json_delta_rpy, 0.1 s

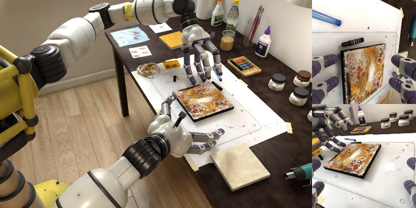R 592 569 825, -6 94 -34, 97 -2 -23, 198, tips 29 -112 235, 29 112 235, -29 111 235, -29 -111 234. L 488 846 827, 62 -33 -71, 62 -33 71, 122, tips 29 74 235, 29 -73 235, -29 -73 235, -29 74 235. Camera 921 -58 1551, -46 57 -68, 78 62 -1

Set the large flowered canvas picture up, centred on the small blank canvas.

{"right": {"position": {"x": 0.0, "y": -0.2, "z": 0.8}}, "left": {"position": {"x": 0.7, "y": -0.9, "z": 1.0}, "grip": 0.61}}
